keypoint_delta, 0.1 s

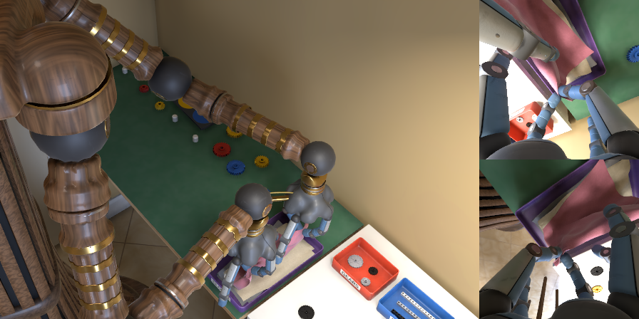R 64 1411 871, 1 100 2, 82 0 -57, 1, tips 0 -6 175, 116 0 177, 2 15 174, -115 0 177. L 208 1410 987, -2 100 -3, -79 0 61, 0, tips 0 11 175, 115 0 177, -1 -8 174, -115 0 177. Base. Camera 2297, 2 75 66, 100 -3 0

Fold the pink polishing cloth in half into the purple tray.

R497498504505501496497500501t500504497i500500500m498492496r500500500 L497499504500500498500500498t500495497i500500500m501507495r500500500 B499502500
